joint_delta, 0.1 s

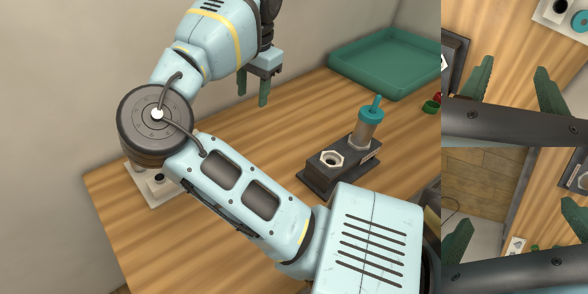R joints 169 4 -83 64 -52 115 -108, 432 6 400, 0 0 -100, 0 100 0, 110. L joints 45 118 8 99 120 -102 -8, 386 508 257, 0 0 -100, 35 94 0, 52. Torso joints 271. Base. Camera -130 334 643, 62 32 -71, 42 -91 -4

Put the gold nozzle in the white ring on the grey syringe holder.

L629487335519468519365500 B500500500
